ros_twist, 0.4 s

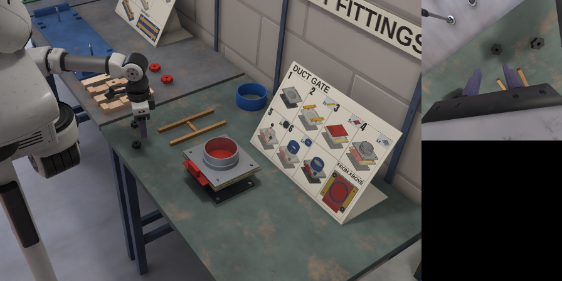R 542 158 93, 0 0 -100, 33 95 0, 47. Base. Camera 88 -928 1030, 42 64 -65, 84 -54 1

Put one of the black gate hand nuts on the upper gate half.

twist: {linear: {x: -0.028, y: 0.046, z: -0.069}, angular: {x: -0.01, y: -0.01, z: 0.25}}
gripper: {position: 0.047}
cmd_vel: {linear: {x: 0.000, y: 0.000}, angular: {z: 0.000}}
